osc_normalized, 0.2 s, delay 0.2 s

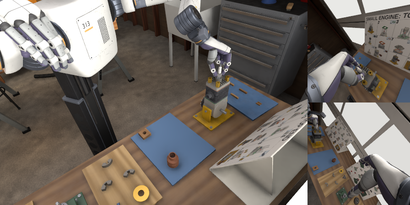R 291 -345 494, 0 0 -100, 100 0 0, 96, tips 15 -12 123, 21 106 124, 4 106 125, -13 107 122, -28 104 102. L 585 73 235, 11 -16 -98, -85 -52 -1, 5, tips 18 -33 124, 16 -61 125, 7 -45 63, -10 -43 56, -22 -41 51. Base. Camera 659 -577 668, -37 65 -67, 91 41 -10

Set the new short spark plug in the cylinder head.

[0.000, 0.000, 0.000, 0.000, 0.000, 0.000, -1.00, 0.000, 0.000, 0.000, 0.000, 0.000, 0.000, 0.000, 0.000, 0.000, 0.000, 0.000, 0.000, 0.000, 0.000, 0.000, -0.002, 0.005, 0.003, 0.000, 0.012, -0.565, 1.00, 0.000, 0.000, 0.000, 0.000, 0.000, 0.000, 0.000, 0.000, 0.000, 0.000, 0.000, 0.000, 0.000, 0.000, 0.000, 0.000, 0.000, 0.000]
